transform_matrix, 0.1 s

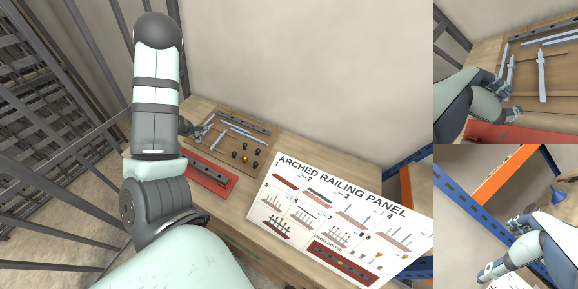R 444 -311 429, 53 85 1, 84 -52 -13, 81, tips 13 -10 103, 18 89 104, 3 90 105, -11 90 102. L 326 509 107, 22 -24 -94, -52 -85 10, 26, tips 13 -20 104, 17 -59 105, 3 -59 105, -10 -60 103. Base. Head 54 52. Camera 97 61 687, 36 50 -78, 81 -59 0
right matrix: 0.101 0.842 0.529 0.444 -0.077 -0.524 0.848 -0.311 0.992 -0.127 0.012 0.429; gripper: 0.081; thumb: 0.013 -0.010 0.103; index: 0.018 0.089 0.104; middle: 0.003 0.090 0.105; ring: -0.011 0.090 0.102
left matrix: 0.827 -0.517 0.219 0.326 -0.467 -0.850 -0.245 0.509 0.313 0.101 -0.945 0.107; gripper: 0.026; thumb: 0.013 -0.020 0.104; index: 0.017 -0.059 0.105; middle: 0.003 -0.059 0.105; ring: -0.010 -0.060 0.103
base: 0.000 0.000 0.000
head: 0.943 0.899

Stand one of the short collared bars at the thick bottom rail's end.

right matrix: 0.100 0.843 0.529 0.444 -0.077 -0.524 0.849 -0.311 0.992 -0.126 0.012 0.429
left matrix: 0.908 -0.374 0.188 0.335 -0.335 -0.919 -0.208 0.514 0.250 0.125 -0.960 0.106; gripper: 0.027; thumb: 0.013 -0.019 0.105
